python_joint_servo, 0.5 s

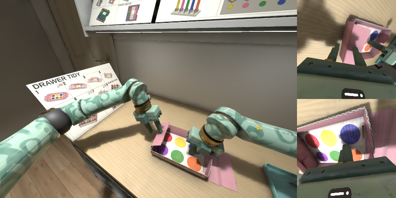R joints 94 42 -85 116 -127 94 59, 485 -117 814, 6 21 -98, -23 -95 -22, 0. L joints 88 30 -68 98 -120 102 19, 524 50 866, -9 -42 -90, -21 -88 43, 43. Torso joints 186. Base. Camera 223 18 1237, 82 17 -55, 21 -98 0
right.servo_j([1.645, 0.732, -1.480, 2.029, -2.223, 1.648, 1.032])
right.gripper.move(0.000)
left.servo_j([1.543, 0.520, -1.184, 1.704, -2.089, 1.788, 0.330])
left.gripper.move(0.043)
torso.move(0.186)
base.move(0.000, 0.000, 0.000)

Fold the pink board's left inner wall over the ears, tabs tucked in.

right.servo_j([1.632, 0.730, -1.487, 2.021, -2.229, 1.637, 1.032])
left.servo_j([1.527, 0.485, -1.195, 1.698, -2.111, 1.766, 0.361])
left.gripper.move(0.032)
